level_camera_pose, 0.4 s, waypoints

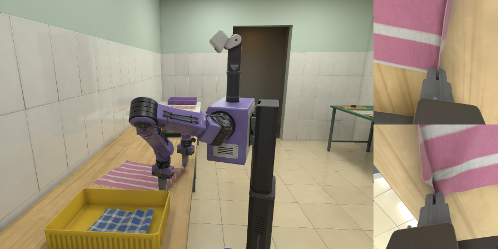R -15 578 1345, -7 100 2, -94 -7 35, 2. L -122 579 1049, -7 100 3, 94 7 -34, 2. Base. Camera 616, 0 24 97, 100 1 0
R496645586493600502406493535002 L469645512493600503594507466002 B500500500

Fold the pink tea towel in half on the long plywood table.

R495641587495600502406495534000 L468641513493600503594508466006 B501500500
